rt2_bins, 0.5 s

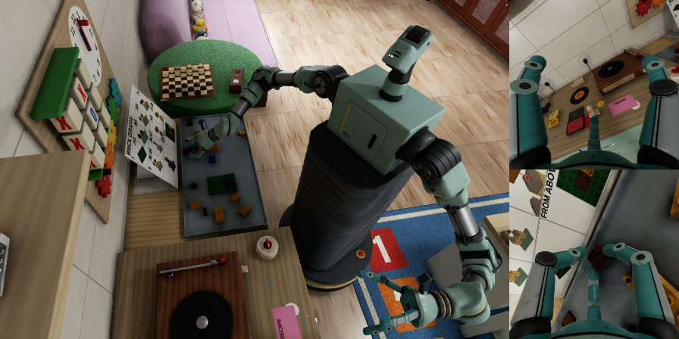R 492 -589 37, 66 -43 -62, -51 34 -79, 30, tips 0 -21 146, 22 11 146, -22 11 146. L 449 379 348, 84 -53 -7, -53 -85 3, 142, tips 0 82 147, 71 -41 147, -71 -41 147. Base. Camera 802 335 1138, -36 -47 -80, -82 57 3

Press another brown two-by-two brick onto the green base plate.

0 128 128 128 128 128 128 254 128 138 123 112 120 114 144 120 115 128 128 128 128 128 128 0 128 128 128 128 128 128 128 128 128 128 128 128
